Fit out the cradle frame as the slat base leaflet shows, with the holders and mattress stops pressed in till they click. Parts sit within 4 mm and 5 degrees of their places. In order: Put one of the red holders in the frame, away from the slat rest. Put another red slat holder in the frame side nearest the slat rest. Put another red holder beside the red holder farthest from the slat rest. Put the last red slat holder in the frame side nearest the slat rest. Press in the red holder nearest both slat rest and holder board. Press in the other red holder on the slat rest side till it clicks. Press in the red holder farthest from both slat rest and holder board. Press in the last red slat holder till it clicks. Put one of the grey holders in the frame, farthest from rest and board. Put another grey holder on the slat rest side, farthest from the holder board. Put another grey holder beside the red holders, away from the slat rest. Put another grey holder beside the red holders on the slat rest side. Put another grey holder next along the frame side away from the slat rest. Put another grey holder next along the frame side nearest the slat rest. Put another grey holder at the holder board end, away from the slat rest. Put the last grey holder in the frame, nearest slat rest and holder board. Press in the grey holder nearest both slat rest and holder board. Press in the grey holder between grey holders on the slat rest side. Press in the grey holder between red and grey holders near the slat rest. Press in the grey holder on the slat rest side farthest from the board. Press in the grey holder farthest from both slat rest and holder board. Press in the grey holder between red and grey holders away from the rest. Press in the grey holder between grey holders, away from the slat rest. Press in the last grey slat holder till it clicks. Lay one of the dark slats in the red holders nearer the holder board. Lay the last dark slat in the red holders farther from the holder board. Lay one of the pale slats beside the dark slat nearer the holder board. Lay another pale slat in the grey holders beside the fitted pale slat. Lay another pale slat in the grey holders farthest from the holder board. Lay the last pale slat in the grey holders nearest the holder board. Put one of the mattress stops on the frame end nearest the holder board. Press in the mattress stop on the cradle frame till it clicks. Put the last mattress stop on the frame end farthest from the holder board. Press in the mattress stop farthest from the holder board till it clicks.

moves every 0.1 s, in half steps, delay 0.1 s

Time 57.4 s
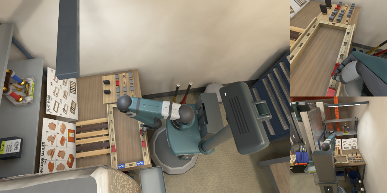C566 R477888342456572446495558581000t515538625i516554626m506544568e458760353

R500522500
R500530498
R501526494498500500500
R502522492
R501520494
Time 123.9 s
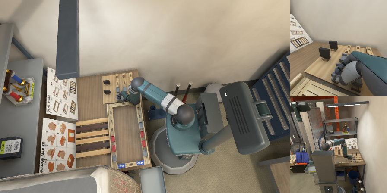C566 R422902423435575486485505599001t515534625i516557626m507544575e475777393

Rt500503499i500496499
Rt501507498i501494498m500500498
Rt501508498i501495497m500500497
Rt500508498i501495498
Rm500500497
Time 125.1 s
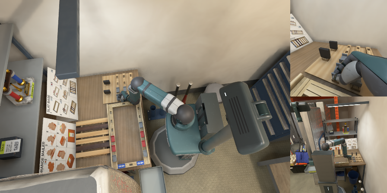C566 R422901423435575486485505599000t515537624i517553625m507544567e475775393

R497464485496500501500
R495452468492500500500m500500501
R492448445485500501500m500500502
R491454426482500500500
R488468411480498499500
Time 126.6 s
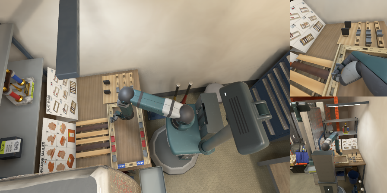C566 R415886364438564454487549586000t515537624i516553625m507544568e461752361

R492520447491500496500
R496516472
hold
hold
R500498500500500498500
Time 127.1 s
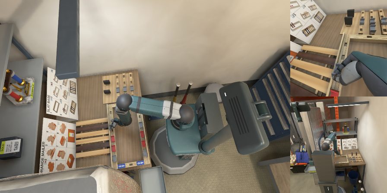C566 R413889352440562449489556582000t515537624i516553625m507544568e459754353

hold
R500500500500500500500
R500500500
R500502500
R500512498497502495500
R500526498496504493500
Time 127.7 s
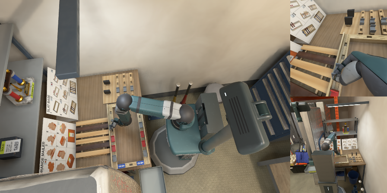C566 R413889352441562449489556582000t515537624i516553625m507544568e459754353

R500528498
R500524498
R501520496
R501518494498500500500t501505499i500498499
R500516492
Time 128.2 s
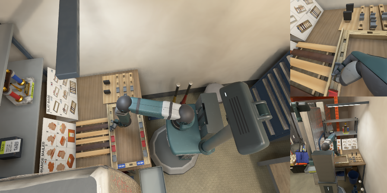C566 R414895351442563449492558581000t514535624i517552625m507544568e458759352

R502516490
R502510492t502509498
Rm500500499
Rt502510497i500500501m500500498
Ri500499500
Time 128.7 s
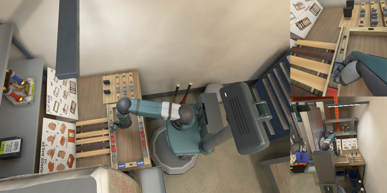C566 R414898349442562448492559580000t513533625i517550624m507544568e457762351

Rt502508498
Rt501503500i500500499m500500501
Rt500499500i500502500
Rt500497500i499504500
Rt500496499i499505500
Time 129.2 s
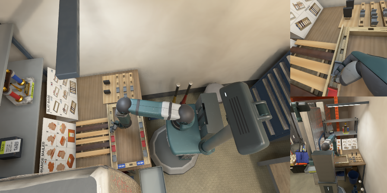C566 R414898349442563448492559580000t513532625i517550623m507544567e457762351

hold
R500500500
Rt501501500i500503501m500500501
R500498500i500504501
R500484500i499504501
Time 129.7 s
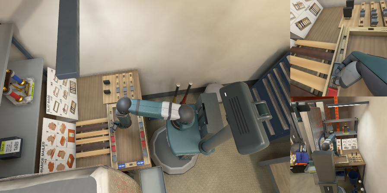C566 R414898349442563448492559580005t513529624i517554623m507544567e457762351

R499468504
R507464524504500501500m500500501
R513470550508500502500t501501500i500503501m500499503
R521482577514498503500t501502500m500499504
R527492597518498504500i499503501
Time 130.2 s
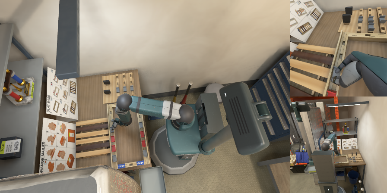C566 R415891355441564450492557582006t514530624i516558624m507544569e459755355

R529496605519500505500m499500502
R528498607520500503500m499500502
R530498608520500501500i500501500
R530498610520500501500
R530498610521500499500
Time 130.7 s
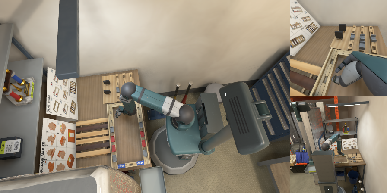C566 R422890382440570461489541590005t514532624i515561625m506543573e464755374

R530498608521500497500
R530498608521500497500
R530498608521500497500
R530496610521500497500
R530496610522500495500
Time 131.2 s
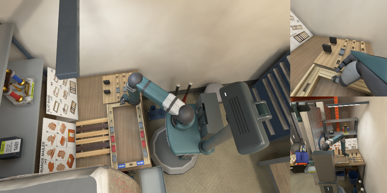C566 R430890411442578475490523597005t514532624i516561625m506543574e474756390

R530498608520500492500
R529500603520500492500
R523510586515500495500
R516518561511500496500
R511514533
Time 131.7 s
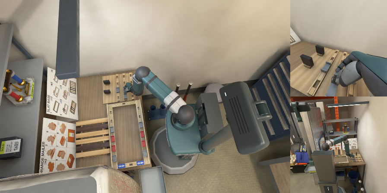C566 R437890438447584489490506599005t514532624i516561625m506543574e483760402

hold
hold
R502500500500500500500
hold
hold
R496514499
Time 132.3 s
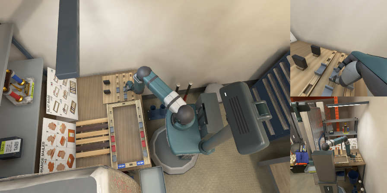C566 R438892442448585492490504599005t514532624i516561625m506543574e485762404

R492528500
R490536500
R490536500500500502500
R494530499
R500524500
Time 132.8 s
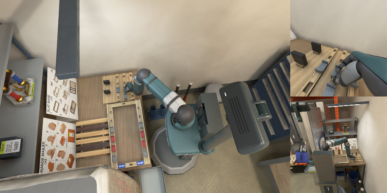C566 R436899442447584491490504599005t514532624i516561625m506543574e484770403

R502514500
hold
Rt501505500i500497501
hold
R500504498t501505500i500496500
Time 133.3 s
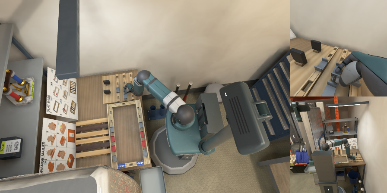C566 R436902443446584492490504599004t515533624i516559625m506543574e484773403

Rt500501500i500494500
Ri500493500
Rt500502499
Rt501506498i501496498
Rt501509498i501496498m501500497
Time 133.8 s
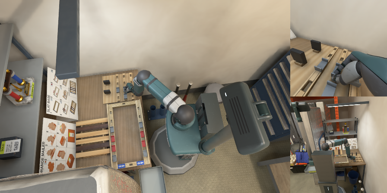C566 R436902443447584492490504599000t515535625i516552626m506543574e484773403

hold
Rm500500497
Rm500500497
Rm500500497
hold
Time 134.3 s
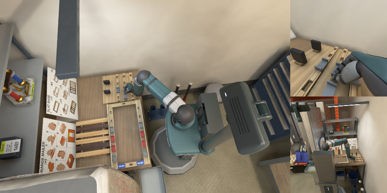C566 R436902442447584492490504599000t515537625i517553625m506543570e484773403

Rm500500497
R500496500
R500488500
R498480500t500505498m500501498
R501476496t500503499i500496499m500501499
R508466483498500500500m500500501
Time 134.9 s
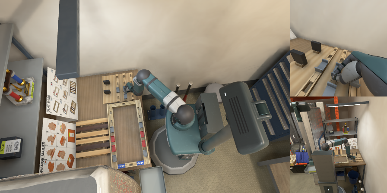C566 R436900442447584491490504599000t515538624i517554625m506544566e484771403

R515454471497500497500
R529454447495500497500m500500502
R540462427490500498500
R544476416490500498500
R545486414488500497500t501504499i501495498
